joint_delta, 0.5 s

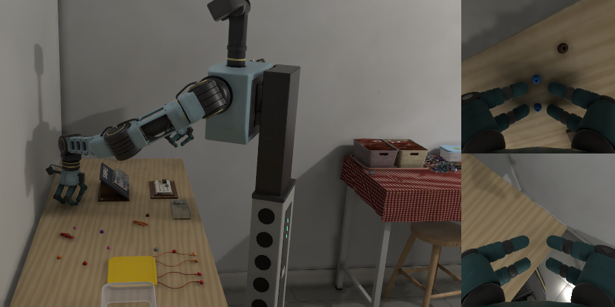R joints 54 89 -84 126 -136 58 -12, 412 -391 84, 39 -17 -91, -42 -91 0, 21, tips 19 -19 109, 19 18 109, -19 18 109, -19 -18 109. L joints 57 25 -71 59 -119 76 -55, 565 188 -3, 4 0 -100, 4 -100 0, 24, tips 19 20 109, 19 -20 109, -19 -20 109, -19 20 110. Torso joints 742. Base. Camera -456 1812 765, 26 -92 -29, -96 -29 6

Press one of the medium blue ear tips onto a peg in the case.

Rt500500500i500500500m500500500r500499500 L500500500500500500500482t500490499i500509500m500509500r500491499
